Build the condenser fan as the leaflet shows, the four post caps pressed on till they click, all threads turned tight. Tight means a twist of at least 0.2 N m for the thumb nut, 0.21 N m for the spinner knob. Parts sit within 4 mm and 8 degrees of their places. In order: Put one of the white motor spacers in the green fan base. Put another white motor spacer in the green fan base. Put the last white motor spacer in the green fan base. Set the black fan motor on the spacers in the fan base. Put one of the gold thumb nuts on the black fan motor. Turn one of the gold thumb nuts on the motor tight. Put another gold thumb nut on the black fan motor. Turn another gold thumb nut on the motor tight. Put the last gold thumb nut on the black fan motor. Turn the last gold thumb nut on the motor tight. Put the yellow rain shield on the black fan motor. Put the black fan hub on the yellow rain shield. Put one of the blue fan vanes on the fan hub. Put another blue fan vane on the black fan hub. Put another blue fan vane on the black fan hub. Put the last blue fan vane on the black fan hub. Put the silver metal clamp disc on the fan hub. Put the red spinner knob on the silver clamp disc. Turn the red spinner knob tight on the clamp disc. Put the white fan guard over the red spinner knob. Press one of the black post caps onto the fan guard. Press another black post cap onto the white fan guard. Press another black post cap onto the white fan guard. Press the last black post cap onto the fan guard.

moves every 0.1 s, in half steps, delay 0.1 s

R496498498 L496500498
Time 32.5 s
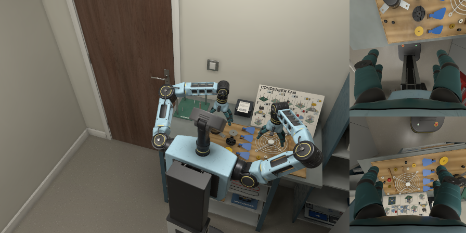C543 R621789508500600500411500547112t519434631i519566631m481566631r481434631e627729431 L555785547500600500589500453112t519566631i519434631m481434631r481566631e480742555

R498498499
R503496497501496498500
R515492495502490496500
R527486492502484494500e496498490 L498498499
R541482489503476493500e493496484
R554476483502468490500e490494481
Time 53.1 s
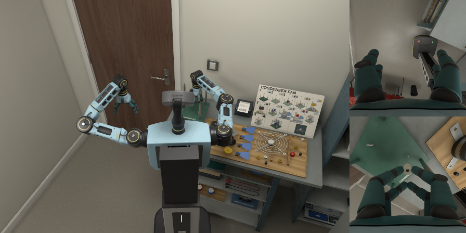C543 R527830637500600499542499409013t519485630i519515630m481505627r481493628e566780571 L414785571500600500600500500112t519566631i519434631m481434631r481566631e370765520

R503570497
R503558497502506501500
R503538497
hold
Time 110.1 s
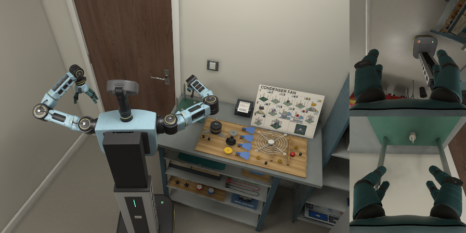C543 R531819665518581556405500531086t518449631i519551631m481551631r481449631e545771559 L345785600500600500600500498112t519566631i519434631m481434631r481566631e300765550

R542424396470502509500
R546446387470500509500
R549464380470502509500
R551482376470502509500
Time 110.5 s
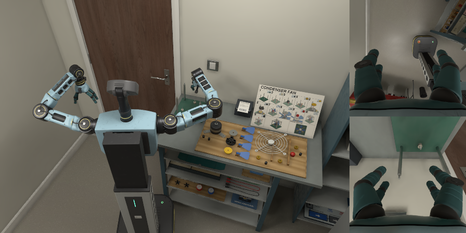C543 R538807648514589543405500532086t518449631i519551631m481551631r481449631e549770549 L345785600500600500600500498112t519566631i519434631m481434631r481566631e300765550

R553494375468502511500
R554508373468502511500
R552516372469502511500
R551526374470502509500
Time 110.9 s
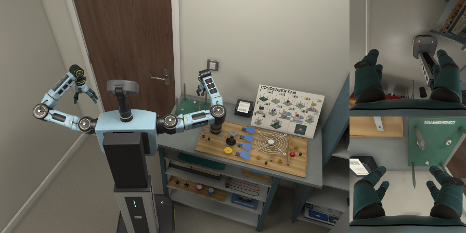C543 R547806627510595528406500533086t518449631i519551631m481551631r481449631e551774537 L345785600500600500600500498112t519566631i519434631m481434631r481566631e300765550

R551538376470500509500
R548554383472500510500e499534433 Le500498500
R544572393473500508500
R537588409477502508500
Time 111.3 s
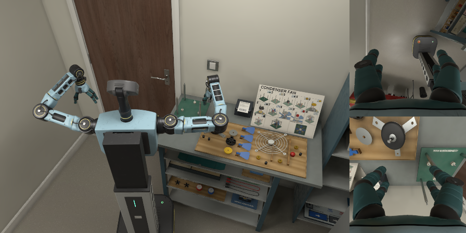C543 R555813607504599514406499533086t518449631i519551631m481551631r481449631e552779525 L345785600500600500600500498112t519566631i519434631m481434631r481566631e300765550

R528602431478502506500
R517600453483502504500
R509584473488500504500
R504560484493500501500
